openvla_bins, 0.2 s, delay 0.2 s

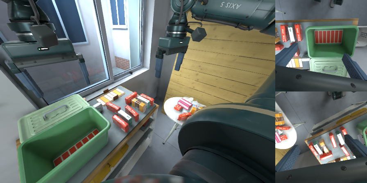R 127 -85 377, 0 81 58, -82 34 -47, 110. L -216 -17 275, 0 81 58, -82 34 -47, 110. Base. Camera 610, 0 -81 -58

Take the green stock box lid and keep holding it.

128 128 128 128 128 128 255 128 128 128 128 128 128 255 138 127 123
